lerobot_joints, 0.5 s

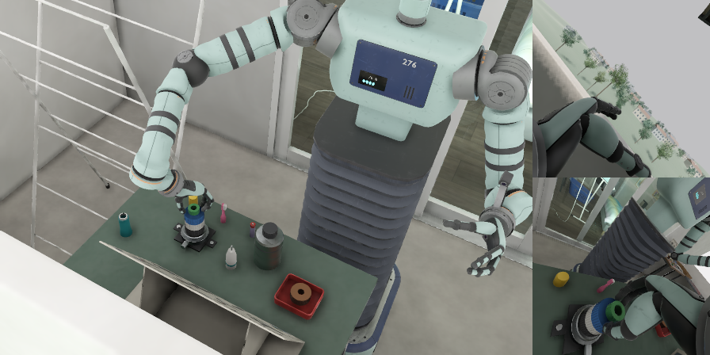R joints 49 58 -58 68 146 -114 -85, 420 -338 112, 0 0 -100, -71 70 0, 37, tips 13 14 105, 20 64 106, 5 64 105. L joints 5 20 11 131 45 -44 101, 475 260 406, 64 -75 14, -76 -65 -1, 81, tips 13 10 103, 18 -89 104, 3 -89 105. Torso joints 345. Base. Camera 1198 174 1188, -64 -27 -72, -44 90 6
{"right_j1.pos": 49.0, "right_j2.pos": 57.6, "right_j3.pos": -57.6, "right_j4.pos": 67.5, "right_j5.pos": 146.4, "right_j6.pos": -113.6, "right_j7.pos": -84.6, "right_grip.pos": 46, "right_thumb_x.pos": 12.7, "right_thumb_y.pos": 14.4, "right_thumb_z.pos": 104.7, "right_index_x.pos": 20.1, "right_index_y.pos": 64.3, "right_index_z.pos": 105.5, "right_middle_x.pos": 5.3, "right_middle_y.pos": 64.1, "right_middle_z.pos": 105.4, "left_j1.pos": 5.1, "left_j2.pos": 20.0, "left_j3.pos": 11.3, "left_j4.pos": 130.9, "left_j5.pos": 44.9, "left_j6.pos": -44.0, "left_j7.pos": 101.1, "left_grip.pos": 100, "left_thumb_x.pos": 12.7, "left_thumb_y.pos": 10.3, "left_thumb_z.pos": 103.3, "left_index_x.pos": 17.8, "left_index_y.pos": -89.0, "left_index_z.pos": 104.3, "left_middle_x.pos": 3.4, "left_middle_y.pos": -89.5, "left_middle_z.pos": 105.3, "t1.pos": 345.1, "forward.pos": 0.0, "left.pos": 0.0, "turn_left.pos": 0.0}

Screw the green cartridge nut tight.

{"right_j1.pos": 48.7, "right_j2.pos": 57.8, "right_j3.pos": -57.5, "right_j4.pos": 68.3, "right_j5.pos": 145.7, "right_j6.pos": -112.7, "right_j7.pos": -84.1, "right_grip.pos": 31, "right_thumb_x.pos": 12.7, "right_thumb_y.pos": 20.4, "right_thumb_z.pos": 104.7, "right_index_x.pos": 20.1, "right_index_y.pos": 57.3, "right_index_z.pos": 105.5, "right_middle_x.pos": 5.3, "right_middle_y.pos": 59.1, "right_middle_z.pos": 105.4, "left_j1.pos": 5.1, "left_j2.pos": 20.0, "left_j3.pos": 11.3, "left_j4.pos": 130.9, "left_j5.pos": 44.9, "left_j6.pos": -44.0, "left_j7.pos": 101.1, "left_grip.pos": 100, "left_thumb_x.pos": 12.7, "left_thumb_y.pos": 10.2, "left_thumb_z.pos": 103.3, "left_index_x.pos": 17.8, "left_index_y.pos": -89.0, "left_index_z.pos": 104.3, "left_middle_x.pos": 3.4, "left_middle_y.pos": -89.4, "left_middle_z.pos": 105.3, "t1.pos": 345.1, "forward.pos": 0.2, "left.pos": -0.1, "turn_left.pos": 0.0}
